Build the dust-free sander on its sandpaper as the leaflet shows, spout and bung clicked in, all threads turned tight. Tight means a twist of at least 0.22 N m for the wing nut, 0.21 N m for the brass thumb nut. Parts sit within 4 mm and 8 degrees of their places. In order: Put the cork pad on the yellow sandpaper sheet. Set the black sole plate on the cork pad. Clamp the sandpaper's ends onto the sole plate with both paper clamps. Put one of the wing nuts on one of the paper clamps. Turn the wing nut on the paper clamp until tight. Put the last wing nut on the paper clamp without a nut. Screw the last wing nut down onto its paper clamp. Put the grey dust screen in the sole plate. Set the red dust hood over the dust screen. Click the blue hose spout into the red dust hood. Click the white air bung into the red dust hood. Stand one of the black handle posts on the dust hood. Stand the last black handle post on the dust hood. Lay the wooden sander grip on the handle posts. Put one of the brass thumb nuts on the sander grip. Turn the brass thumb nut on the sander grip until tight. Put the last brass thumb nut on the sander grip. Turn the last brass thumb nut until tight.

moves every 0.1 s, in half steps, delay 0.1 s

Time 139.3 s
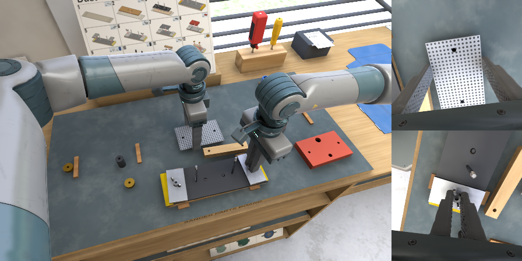C553 R533649326499600500468500595013e615591344 L491654357500600500474500596087e423567310

R501500498500646500500
R499500496500648500500
R499500496500650500500
R499500496500650500500
R499500498500624500500e495536482
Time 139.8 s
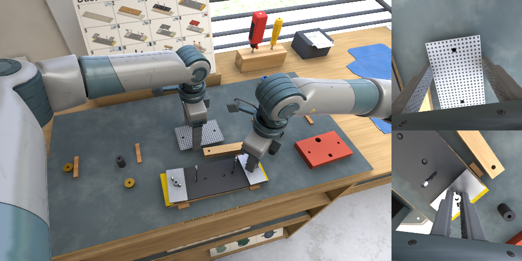C553 R533649326500600500569500573013e614601340 L491654357500600500474500596087e423567310

R499500498500578500500
hold
R501500498500514500500
hold
hold
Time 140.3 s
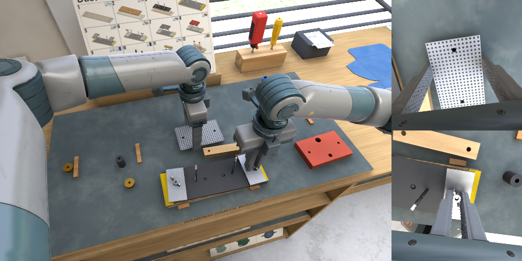C553 R533649326500600501596500526013e613605338 L491654357500600500474500596087e423567310

R501500498500504500533
hold
hold
R499498498
R499496498 L501496498
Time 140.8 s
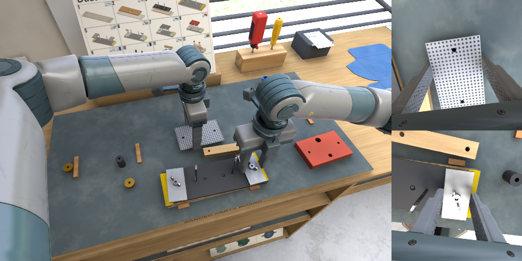C553 R533649326500600501597500525046e613606338 L491654357500600500474500596087e423567310

R499486498e499484510 L501486498
R501472498500498500503e501466519 L501472496
R512448503500490500500e514432533 L503448482
R529434508500476500511e535400539 L508428463
R562448517500450500500e579380528 L519412431500502500500
